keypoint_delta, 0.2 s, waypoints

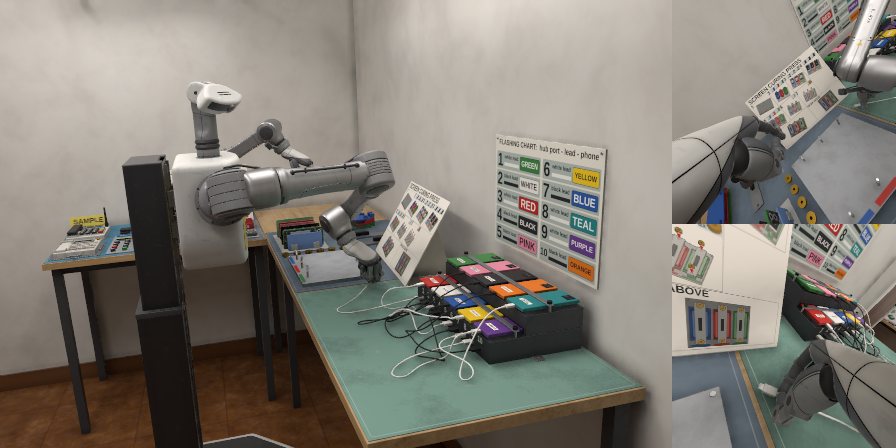R 80 617 1690, 7 99 12, 79 2 -61, 0, tips 18 44 123, 20 58 124, 7 47 74, -11 44 65. L -141 350 2001, 0 100 -1, -100 0 -1, 0, tips 27 -86 102, 31 -119 131, 6 -43 70, -10 -41 63. Base. Camera 633, -1 24 97, 100 5 0

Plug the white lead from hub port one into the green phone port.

R516436479504500501502500498t501509497i501492496m500501495r500501498 L500500500499499499499500499t500500501i500500500m501500499r500500500 B499501500
